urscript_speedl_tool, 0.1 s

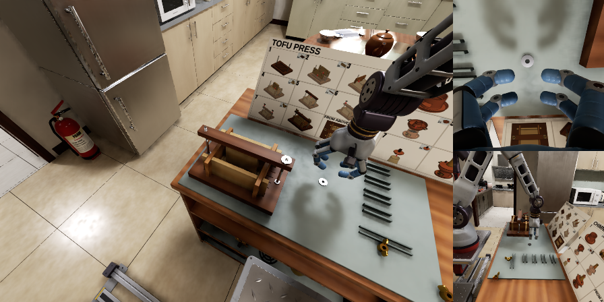R 312 463 312, -1 100 0, -88 -1 47, 34, tips 19 -25 131, 18 25 131, -18 25 131, -18 -24 131. Base. Camera 534, 0 78 63, 100 0 0

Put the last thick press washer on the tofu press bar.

speedl(in_tool([0.000, -0.003, 0.103, 0.00, 0.00, 0.00]), a=5)
rq_move(186)
set_thumb([0.000, 0.000, 0.000])
set_index([0.000, 0.000, 0.000])
set_middle([0.000, 0.000, 0.000])
set_ring([0.000, 0.000, 0.000])
set_base([0.000, 0.000, 0.00])
